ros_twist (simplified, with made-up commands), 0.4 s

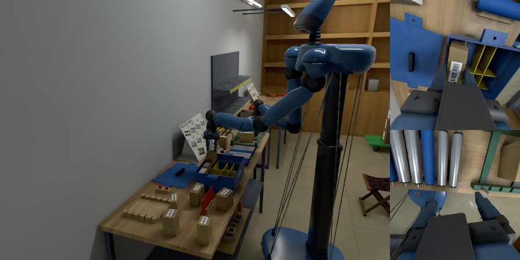R 286 -403 1017, 6 -5 -100, 0 -100 5, 94. L 610 -16 1024, 0 0 -100, -96 26 0, 41. Base. Camera 548 1733 1700, 9 -95 -30, -100 -9 -2

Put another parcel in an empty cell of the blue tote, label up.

right_twist: {linear: {x: 0.000, y: 0.000, z: 0.000}, angular: {x: 0.00, y: 0.00, z: 0.00}}
right_gripper: {position: 0.094}
left_twist: {linear: {x: -0.014, y: 0.006, z: -0.108}, angular: {x: -0.03, y: -0.13, z: 0.00}}
left_gripper: {position: 0.038}
cmd_vel: {linear: {x: 0.000, y: 0.000}, angular: {z: 0.000}}
